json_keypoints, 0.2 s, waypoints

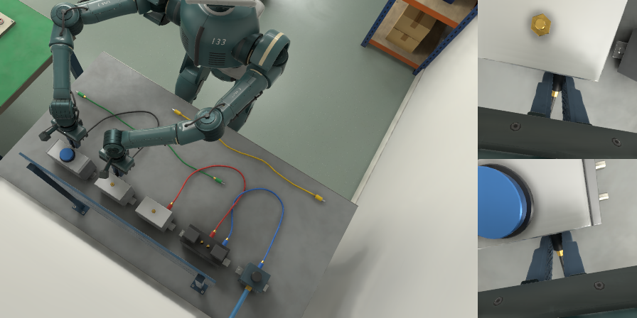R 589 -235 54, 17 1 -98, 1 -100 -1, 14. L 588 -41 52, 18 -1 -98, 0 -100 1, 13. Base. Camera 792 442 1392, -34 -11 -94, -53 84 9
{"right": {"points": [568.0, -236.0, 172.1, 588.8, -218.4, 54.1, 589.0, -251.9, 53.9]}, "left": {"points": [565.9, -40.5, 170.1, 587.7, -58.1, 52.2, 587.5, -24.7, 52.0]}, "base": [0.0, 0.0, 0.000]}

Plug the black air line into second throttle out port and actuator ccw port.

{"right": {"points": [580.6, -236.5, 172.0, 602.4, -225.5, 54.0, 602.5, -245.5, 53.9]}, "left": {"points": [578.1, -40.2, 170.0, 600.4, -51.1, 52.2, 600.3, -31.1, 52.0]}, "base": [-0.2, 0.0, 0.000]}
